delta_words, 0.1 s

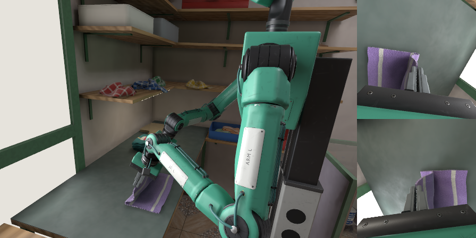R -88 474 935, -41 91 6, 88 41 -23, 3. L -140 475 685, -39 91 14, -89 -41 18, 3. Base. Camera 1387, 1 28 96, 100 -5 0

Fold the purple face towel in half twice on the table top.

R right 19 down 18 near 4 tipaway 2 cw 1 tipleft 7 open 1 L right 19 down 18 near 5 tipaway 2 tipleft 7 open 1 B500500500
